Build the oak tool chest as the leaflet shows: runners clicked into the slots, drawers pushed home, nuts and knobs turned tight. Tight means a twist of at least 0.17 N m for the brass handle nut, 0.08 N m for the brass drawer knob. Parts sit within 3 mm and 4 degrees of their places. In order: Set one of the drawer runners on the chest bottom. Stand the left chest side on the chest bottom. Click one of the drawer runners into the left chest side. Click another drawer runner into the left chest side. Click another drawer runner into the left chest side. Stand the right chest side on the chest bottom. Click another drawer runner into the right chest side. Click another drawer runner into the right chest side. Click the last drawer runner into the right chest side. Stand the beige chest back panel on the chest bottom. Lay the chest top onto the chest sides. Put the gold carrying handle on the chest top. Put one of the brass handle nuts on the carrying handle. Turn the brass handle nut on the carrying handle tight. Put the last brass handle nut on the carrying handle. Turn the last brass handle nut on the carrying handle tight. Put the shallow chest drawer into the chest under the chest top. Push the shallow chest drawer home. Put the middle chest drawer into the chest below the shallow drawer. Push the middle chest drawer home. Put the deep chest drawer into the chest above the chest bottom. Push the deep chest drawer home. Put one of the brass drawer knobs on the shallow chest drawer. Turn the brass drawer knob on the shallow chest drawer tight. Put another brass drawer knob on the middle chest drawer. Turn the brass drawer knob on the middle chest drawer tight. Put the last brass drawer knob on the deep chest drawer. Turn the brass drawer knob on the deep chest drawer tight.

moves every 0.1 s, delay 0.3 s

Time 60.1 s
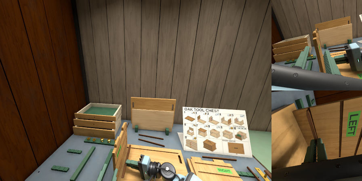C517 R489637360409518538482402503005e588616280 L476608331511493599591542493038e400623247 E496517

L500503501489500486500
L501503503489500487500
L501503507491500488500e504499506
L502503514494499492500e505497510
L503504519
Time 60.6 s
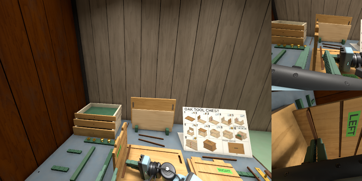C517 R489636360409518538482402503005e588616280 L476609332512510599598513487038e402624246 E496517

L502502514
hold
hold
hold
hold
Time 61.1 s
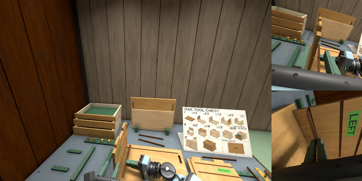C517 R489637360409518538482402503005e588616280 L477611338513517598599500487038e404623250 E496517

hold
L500501500
hold
hold
hold
R497501501 L499503507499501499500
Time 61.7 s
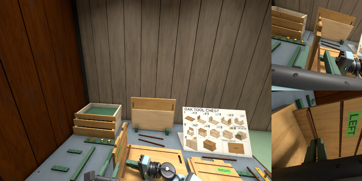C517 R489637360409518538482402503005e588616280 L477611339513517598599500487038e404623251 E496517

R495501501 L497506514498501498495
R494502501 L497507521
R494502501 L499507524499500499492
R494502501500501500500 L501506520
R495502501 L502503514
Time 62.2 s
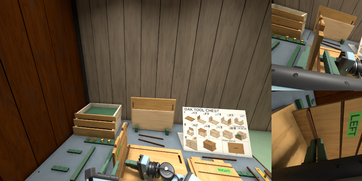C517 R488637360409518538482402503005e587617280 L476613343514519597599498486033e404623251 E496517

R497501500 L502501507
Le499497504
L500500500
hold
L500500500500500500474
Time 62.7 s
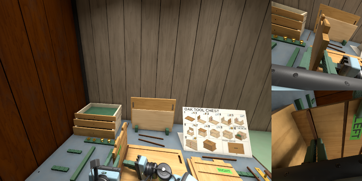C517 R485638360410518539482402503005e585617281 L476615351514519597599498486026e407622255 E496517

hold
hold
hold
hold
hold
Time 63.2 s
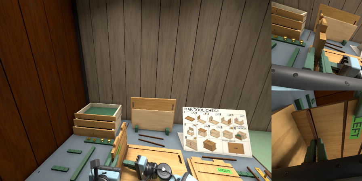C517 R485638360410518539482402503005e585617281 L476615351514519597599498486012e406621256 E496517

R499501500
R497501499500499501500
R495501499
R494501500
R494500501
R495500501
R497500500
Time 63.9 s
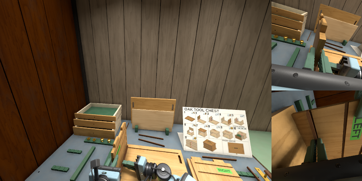C517 R484638360409517538482402503005e583618281 L476615351513519597599498487012e406621256 E496517

R497500500
hold
R497501502
R499501504
R500500505
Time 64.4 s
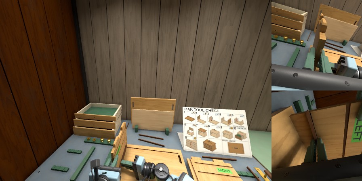C517 R482638360409517538483402503005e581617281 L476615351513519597599498487012e406621256 E496517

R499500505
R498500503
R497500501
R496501501 L501500500
R494501501 L502500500
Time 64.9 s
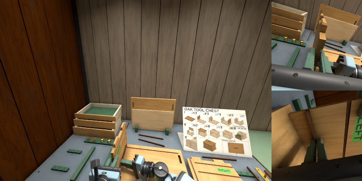C517 R482638362409517538483402503005e580617282 L476615351513519597599498487012e406621256 E496517

R493501502 L503500500
R499500501 L499500501500500500500
L499500500
hold
hold
hold
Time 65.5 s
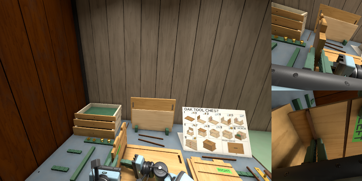C517 R482638362409517538483402503005e580617282 L476615351513519597599499487012e406621256 E496517

hold
R500500500500500500510
R500500500500500500509 L500500500500501500500
hold
hold
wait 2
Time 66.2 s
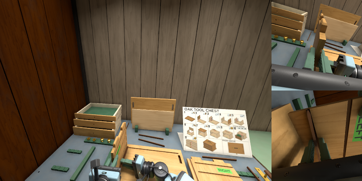C517 R482638362409517538482402503014e580617282 L476615351513519597599498487012e406621256 E496517

R503499498
R507498496500499500500
R506500497 L500500500500500499500
hold
hold
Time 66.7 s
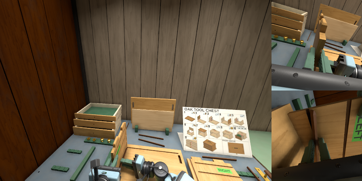C517 R482638362409517538483402503014e581617282 L476615351513519597599498487012e406621256 E496517

R500500500
hold
R500500500500500500486
hold
hold
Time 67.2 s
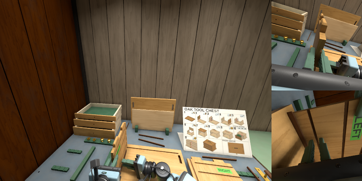C517 R484638361409517537482402503014e582617281 L476615351513519597599498487012e406621256 E496517

hold
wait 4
R498501500
R497501500
R497500500
R497500500 L501500499
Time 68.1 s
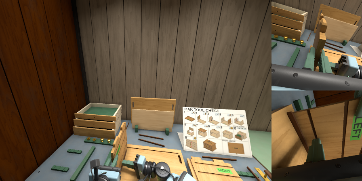C517 R484638361409517537482402503000e582617281 L476615351513519597599498487012e406621256 E496517

R497500501 L502500499
R497500501 L503500499
R497500500 L503500499
R496500500 L503500499500501499500
R495500500 L504500499
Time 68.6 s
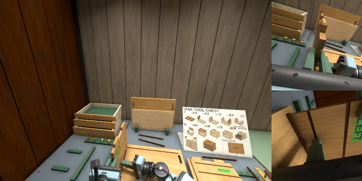C517 R482638361409517537482402503000e581617282 L476615351513519597599498487012e406622256 E496517

R494500500 L505500499
R492500501 L505500499
R491500501 L505500499
R499500500 L499500500500500499500
L499500500
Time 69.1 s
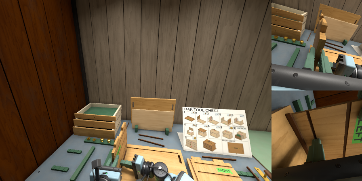C517 R481638361409517538482402503000e580617282 L476615351513519597599500487012e407622256 E496517

hold
hold
hold
hold
R503499499 L499500500499501497500
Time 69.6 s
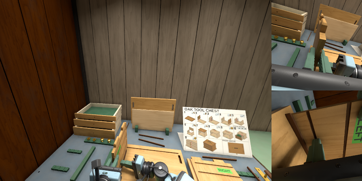C517 R482638361409517537482402503000e580617282 L477615351513519597599499487012e407622256 E496517

R507499499 L499500500499501496500
R506499499 L500500499
L501500499
hold
hold
R500501500
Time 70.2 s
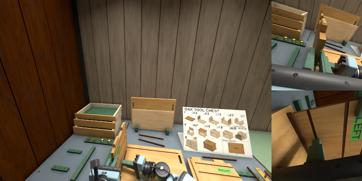C517 R483638361409517537482402503000e582617281 L476615351513519597599497487012e407622255 E496517

hold
R499501500
R497500501
R496500501
R497500500 L502500499
R497500500 L503500499
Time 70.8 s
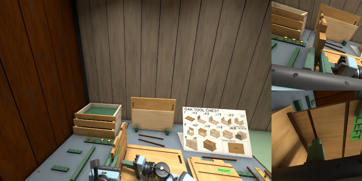C517 R483638361409517537482402503000e582617281 L476615351513519597599497487012e406622255 E496517

R497500500 L504500499
R497500500 L504500499
R496500501 L505500499
R495500501 L505500499
R493500501 L505500499
